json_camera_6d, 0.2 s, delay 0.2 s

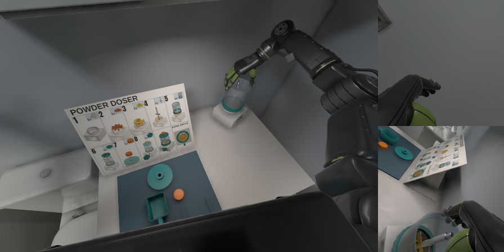R 225 -179 607, -1 57 82, -99 12 -9, 96, tips 15 -12 123, 21 104 125, 4 97 126, -12 97 122, -28 97 106. L -591 -61 135, 40 -82 40, 88 46 7, 96, tips 15 12 123, 21 -106 124, 4 -106 125, -13 -107 122, -28 -104 102. Base. Head -10 53. Camera 1422, 0 -60 -80
{"right": {"position": [0.225, -0.179, 0.607], "rotation": [0.151, 0.813, -0.562, -0.989, 0.120, -0.092], "gripper": 0.096, "thumb": [0.015, -0.012, 0.123], "index": [0.021, 0.104, 0.125], "middle": [0.004, 0.097, 0.126], "ring": [-0.012, 0.097, 0.122], "little": [-0.028, 0.097, 0.106]}, "left": {"position": [-0.591, -0.061, 0.135], "rotation": [0.246, -0.326, -0.913, 0.883, 0.463, 0.073], "gripper": 0.096, "thumb": [0.015, 0.012, 0.123], "index": [0.021, -0.106, 0.124], "middle": [0.004, -0.106, 0.125], "ring": [-0.013, -0.107, 0.122], "little": [-0.028, -0.104, 0.102]}, "base": [0.000, 0.000, 0.000], "head": [-0.180, 0.930]}

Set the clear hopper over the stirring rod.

{"right": {"position": [0.224, -0.172, 0.614], "rotation": [0.152, 0.813, -0.562, -0.988, 0.121, -0.093], "gripper": 0.082, "thumb": [0.013, 0.010, 0.126], "index": [0.020, 0.083, 0.129], "middle": [0.005, 0.085, 0.126], "ring": [-0.012, 0.097, 0.122], "little": [-0.027, 0.097, 0.106]}, "left": {"position": [-0.592, -0.061, 0.135], "rotation": [0.246, -0.325, -0.913, 0.883, 0.463, 0.073], "gripper": 0.096, "thumb": [0.015, 0.012, 0.123], "index": [0.021, -0.106, 0.124], "middle": [0.004, -0.106, 0.125], "ring": [-0.013, -0.107, 0.122], "little": [-0.028, -0.104, 0.102]}, "base": [0.000, 0.000, 0.000], "head": [-0.179, 0.930]}
